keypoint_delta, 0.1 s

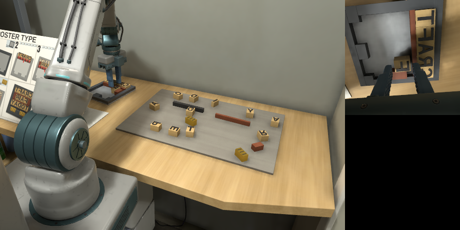R -226 449 1018, 1 100 0, 53 0 85, 34. Base. Camera 503, 1 51 86, 100 -2 0

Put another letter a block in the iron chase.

R505482496496499497506499501 B500500500
